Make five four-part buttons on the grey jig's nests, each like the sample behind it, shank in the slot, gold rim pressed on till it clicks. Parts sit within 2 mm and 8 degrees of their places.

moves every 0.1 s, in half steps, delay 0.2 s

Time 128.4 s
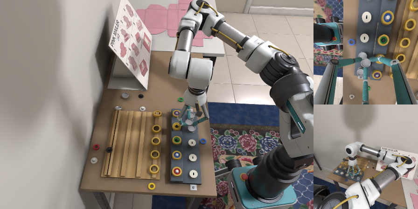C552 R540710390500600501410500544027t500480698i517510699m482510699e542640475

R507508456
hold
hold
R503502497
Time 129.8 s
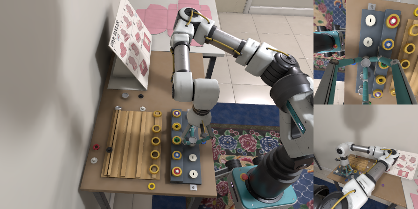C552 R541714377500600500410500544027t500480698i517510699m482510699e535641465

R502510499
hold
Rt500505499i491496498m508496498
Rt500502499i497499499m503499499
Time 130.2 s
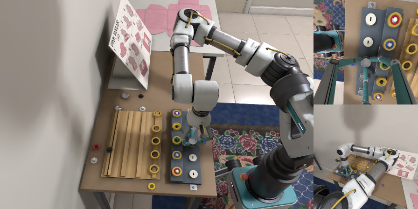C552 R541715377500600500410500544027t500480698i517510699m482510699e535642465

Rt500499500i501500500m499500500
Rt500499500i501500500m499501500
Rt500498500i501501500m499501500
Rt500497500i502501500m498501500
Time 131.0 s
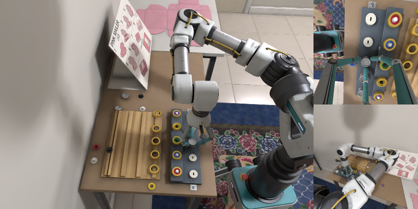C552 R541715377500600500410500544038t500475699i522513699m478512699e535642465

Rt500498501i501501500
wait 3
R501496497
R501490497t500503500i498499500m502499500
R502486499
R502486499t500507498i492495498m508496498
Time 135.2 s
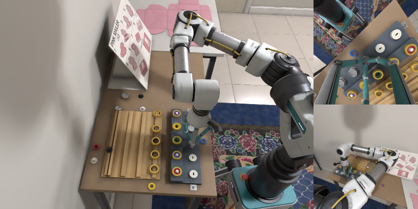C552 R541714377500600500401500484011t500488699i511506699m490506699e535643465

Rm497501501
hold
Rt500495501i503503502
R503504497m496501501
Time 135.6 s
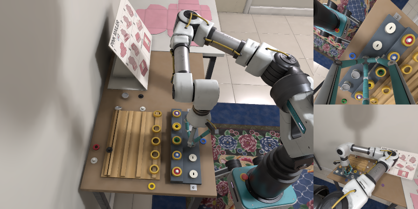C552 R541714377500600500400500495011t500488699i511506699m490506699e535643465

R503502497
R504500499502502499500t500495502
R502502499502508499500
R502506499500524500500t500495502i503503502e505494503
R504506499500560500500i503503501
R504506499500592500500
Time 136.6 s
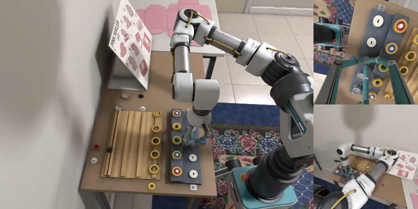C552 R541714377500600500410500543012t500488699i511506700m489506699e535641465

R504504499
R504508499500514500500i502503501
R502508499500500500500t500500501
R502508499500484500500t500504500e504500505
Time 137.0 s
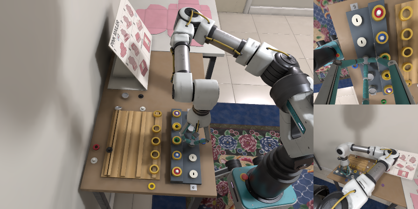C552 R541714377500600500430500571017t500483700i512507700m489507699e535640465

R500506500500452500500t500504499e504502505
R500506500500430500500t500504499
R500506500500440500500t500503499i502501501
Ri503500501
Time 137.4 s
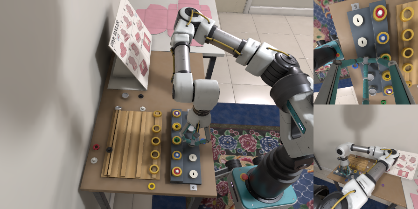C552 R542714377500600500421500562014t500486700i511508700m489506699e535641465

Ri503499501
hold
Ri503499501
Rm497503502
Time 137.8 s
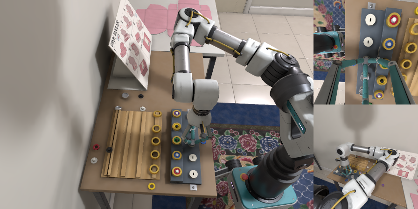C552 R542714377500600500410500545013t500487699i510508700m489505699e535641465

R500504500i504499501
R500500500
R498494501t500497500i507501501m493505502
R494478506t500490499i512505500m487508501
R478466517503506501500t500485500i518510500m481512501
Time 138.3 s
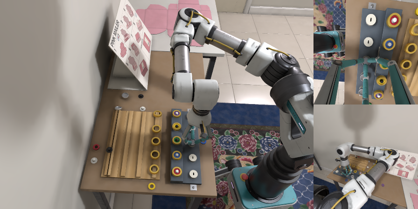C552 R541714377500600500410500544013t500487700i512506700m489506700e535641465

R445468545503516501500t500486500i512508499m488507499
R413478570504526501500i504504500m496502499
R388490590504534501500t500497500m502498499e548506573
R377496602505542503500i498500500
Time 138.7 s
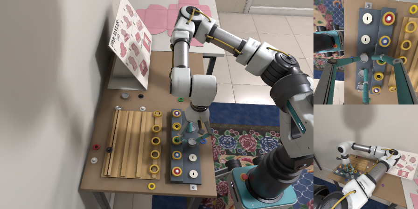C552 R536709381500600501412500548050t500471699i529515700m472517700e539640471

R374498605506546505500
R372502606506550505500
R370502606508552504500
R370502606508552506500
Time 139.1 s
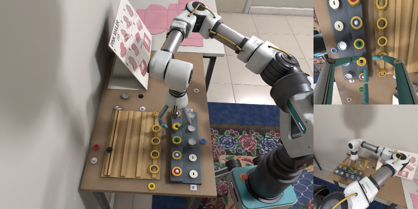C552 R517708397500600503425498567048t500470699i527515700m474515700e546642480

R370500606508552506500
R370500606506552506500e503498503
R370500606506550506500e496494495
R375502603507544508500
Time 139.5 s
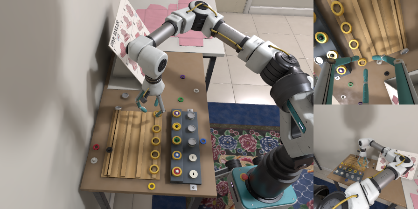C552 R495709414499600506448495585048t500470699i527515700m474515700e547643482

R387510593505538509500
R405520577504530507500
R437532552504520505500
R464536531503512503500
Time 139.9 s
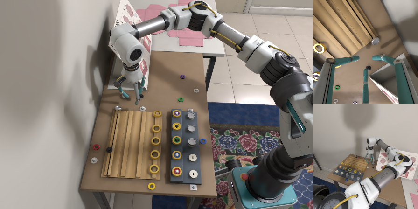C552 R476709431499600509470491595048t500470699i527515700m474515700e546643480

R485526513
R497514503
hold
hold
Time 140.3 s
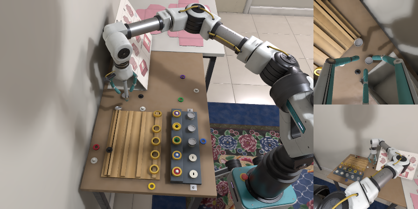C552 R469714436498599510477490597048t500470699i527515700m474515700e545645479

hold
hold
R502500499
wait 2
R502508499t500501500i498499500m502499500
R503518501t500505499i493496498m508496498
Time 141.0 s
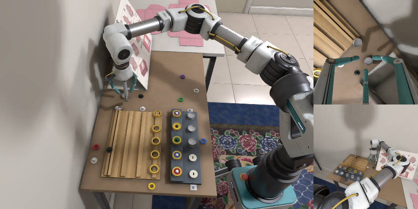C552 R469714436498599510477490597048t500470699i527515700m474515700e545645479

R503526501t500501500i499499500m501500500
R503526501m498501500
R503524501i503502501
R503520501
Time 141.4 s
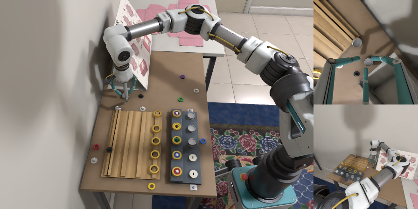C552 R469718437498599510477490597043t500471699i524514699m476514699e545646480

R502516499
R502512499
hold
hold
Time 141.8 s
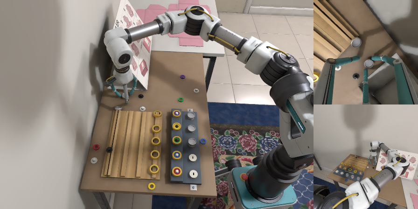C552 R469720437498599510477490597045t500471699i525515700m475515699e545647480

Rt500502500i498498500m502499500
Rt500504500i496497500m504498500
Ri496497500
Rt500504500i496498500m504498500
Rt500502500i497499499m503498499
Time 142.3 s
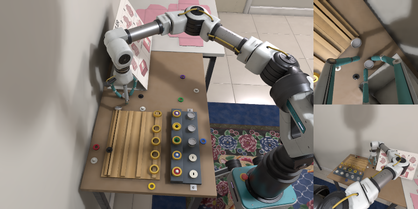C552 R469721437498599510477490597039t500474699i522512700m477513699e545647480

Rt500505499i492496498m508495498
Rt500508498i488494496m512493496
hold
hold
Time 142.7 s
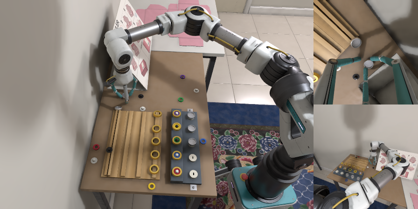C552 R469721437498599510477490597031t500479698i520510699m479510699e545647480

Rt500494502i499504501m501504501
Rm501505502
Ri499505501m501505502
Rm502503501
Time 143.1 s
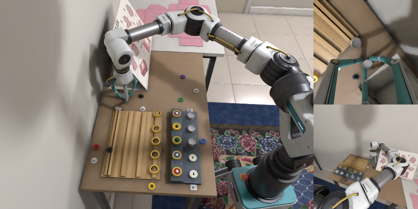C552 R469721437498599510477490597031t500480698i521510699m479510699e545647480

Ri498501500m503501500
hold
Rt500499501i497499500m504499499
Rm504498499
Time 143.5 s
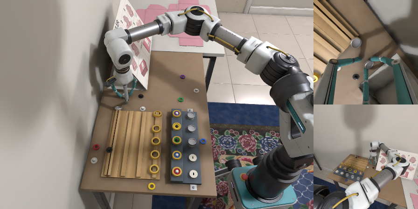C552 R469721437498599510477490597035t500478699i521513700m479514701e545647480

R501498497m504498498
R501494497i496498498m504498498
R503478497500498500500m504498498
R508454493500496500500
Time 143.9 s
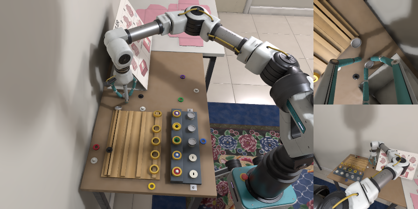C552 R469721437498599510477490597034t500478700i521513701m480512700e545647480

R531438471500490500500
R559436441500482500500i495499499
R587448411500472500500m505499499e511476507
R608468390500466500500e508480504
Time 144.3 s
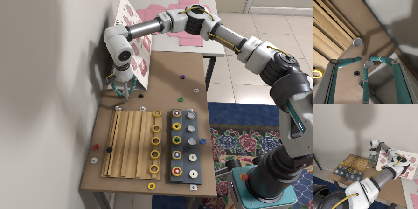C552 R471714435498599510474490596034t500477700i521512700m480511699e546644480

R619484380499460498500e502486499
R624496376499456498500i494499499e493492490
R624500376497452499500e485494480
R626500374497452499500i494498499e478494471
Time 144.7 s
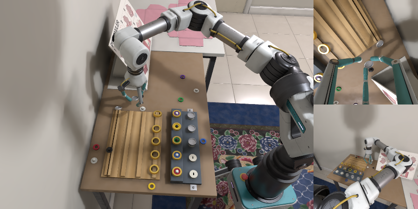C552 R487708418495599509456490589033t500477700i521512700m480511699e546641480

R628500373499450498500e471492461
R626500374499450498500m506499500e465486448
R626502374499450498500i494499499
R626502376499452498500
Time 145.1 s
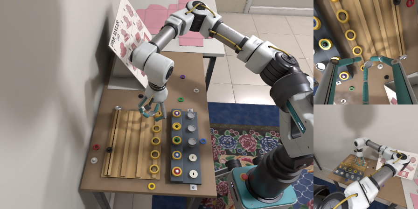C552 R506708398493599507434490574033t500477700i520511700m480511699e542640474

R626502376500454500500
R626502376500458500500m507499498e450482396
R620502382500462500500i493500499e455478391
R608504392500468500500e461480391
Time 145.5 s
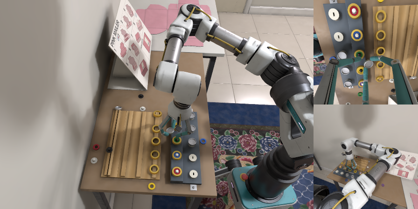C552 R526708378491599506417489555033t500477700i520511700m480511700e533637460

R585510416500476500500m507499498e471488410
R560518443499484498500i492499498
R534520468
Rm507499498
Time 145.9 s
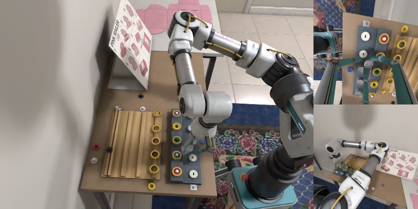C552 R542709362490599505409489540033t500477700i521512700m480511700e528634443

hold
hold
Ri491499498
Ri491499497
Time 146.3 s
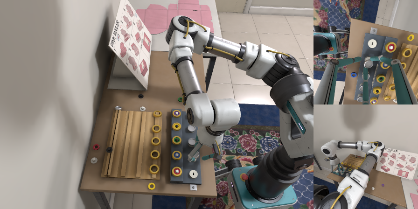C552 R544711359491599504408490537033t500477700i520511700m480511700e527635441

hold
hold
Ri492499498m508499498
R504502499501500502500
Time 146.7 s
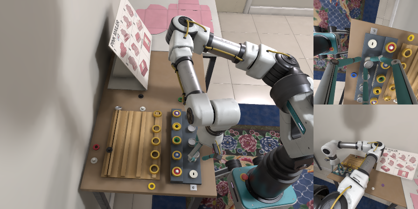C552 R544711359491599504408490537033t500477700i520511699m480511700e527635441

R504508501498500507500m509499498
R503512501497500511500
R503516501497500511500m509499497
R503518501i491499498
R502518499
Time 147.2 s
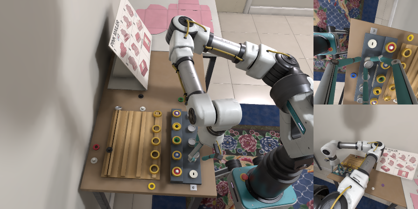C552 R544712359487599503408487537033t500477700i520511699m480511700e527634441

R502516499m509499498
R502512499m510499498
hold
R504506499
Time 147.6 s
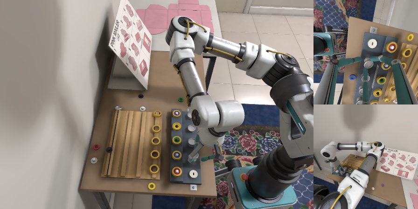C552 R544715359485599502409485538033t500477700i520511699m480511699e527635441

Rt500497499i494500498m507500498
Rt500492500i499503499m502503499
R501502497t500493500i500504499m501504499
Ri501504499m500504499
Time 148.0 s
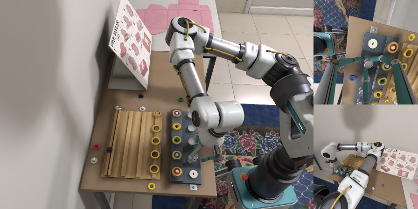C552 R544715359485599502409485537035t500475699i520512699m480512699e527636441

Rm499502500
Ri502501500m498501500
Rm497500501
Ri503499501m496499501
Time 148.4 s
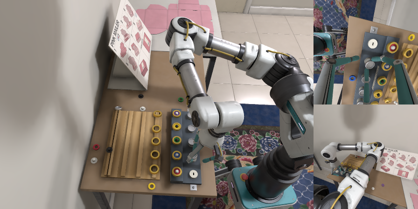C552 R544715359485599502408485537043t500470700i522516698m479516698e527636441

Ri503499501
R502496499
R502492499m499500500
R502484499m499500500
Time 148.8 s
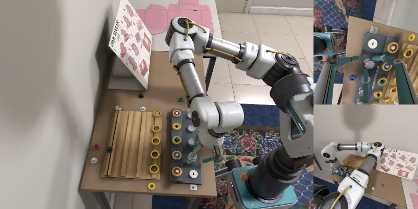C552 R544715359485599502408485537047t500470700i526515699m475515699e527636441

R502480499499500498500t500504500i498498500m502498500
R494480500498500492500t500504499i497498499m504497499
R484484503497500484500t500508498i491495498m509494498
R480488504498500480500t500501500i499500500m501500500
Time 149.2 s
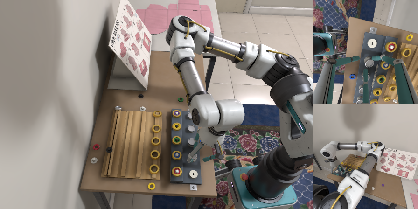C552 R544712359486599502408486537042t500473700i524514699m476514699e527635442

R478492505498500480500t500504499i496498499m504498499
R484496503497500484500t500497501i503502501m497502501
R490496501498500488500i502501501
Rt500497501
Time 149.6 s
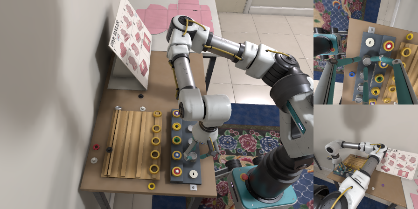C552 R541711360497600500407497538033t500477699i520512698m480511698e528638447

R500500500
hold
hold
hold
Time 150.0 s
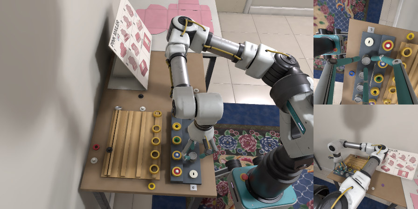C552 R541710361500600500407500538039t500474699i522513699m478513699e528639448

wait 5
R500492500497500497500
R499486503493500492500
R492486507488500483500
R487494512481500474500e519534561
R488502510481500474500e519538559
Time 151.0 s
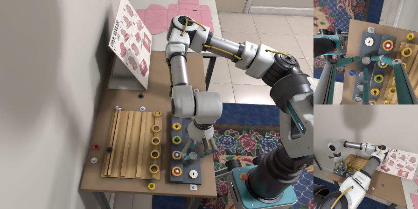C552 R541709361502600498407503538039t500474699i522513699m478513699e529640451

R490508507485500480500
R499516503
R501522497
R505526496
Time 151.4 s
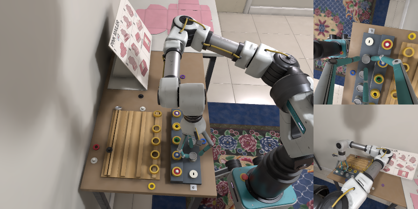C552 R539709362515598489409518536039t500474699i522513699m478513699e531646458

R507528496
R507526496
R507522496
R505516496
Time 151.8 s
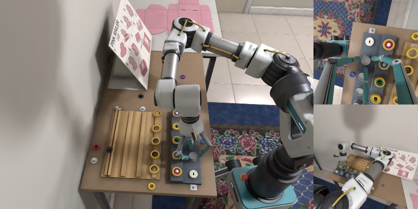C552 R540713362516598488409519536039t500474699i522513699m478513699e531648458

R503512497
hold
hold
hold
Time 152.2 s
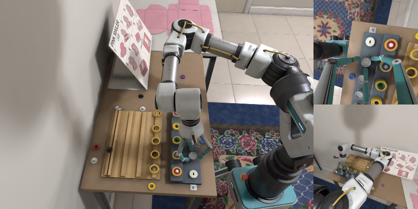C552 R540715361516598488409520536039t500474699i522513699m478513699e531649458

Rt500506500i495497500m504498500
Rt500511500i491494500m509495500
Rt500503499i496497499m504498499
Rt500506498i491495497m509495497
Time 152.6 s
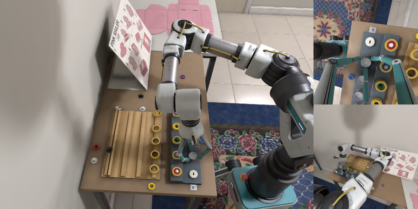C552 R540715361516598488409519536029t500479700i519511700m481511699e531649458

Rt500508496i488493495m512493495
Ri488494496
Rt500508498m511494497
Rt500507499
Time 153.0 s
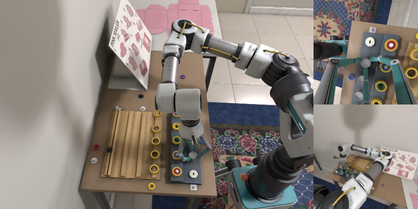C552 R540715361516598488409519536027t500481698i518510699m482510699e531649458

hold
hold
hold
R502498499
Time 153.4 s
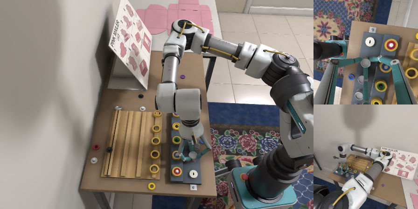C552 R540715361516598488409519536027t500481699i517510699m482510699e531649458

R502494499500498500500
R502484499499492503500
R501478497499478504500
R503480497497454509500
R505486496497428516500
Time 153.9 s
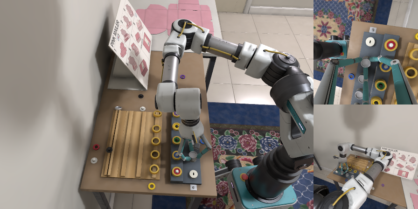C552 R540714361516598488408519534027t500481699i517510699m482510699e531648458

R505494496495410518500e493494485
R505496496496398520500
R506498494498394520500
R506500494500392519500
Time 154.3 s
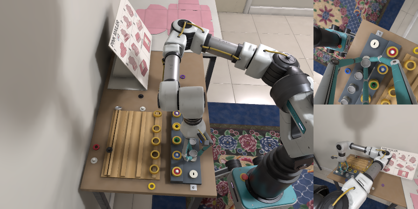C552 R540712361512599491401512497027t500481699i517510699m482510699e530647455

R506500494501392516500e493496477
R506500494503392516500e493494479
R506502494504398513500e494494481
R507502496504410511500e495498483
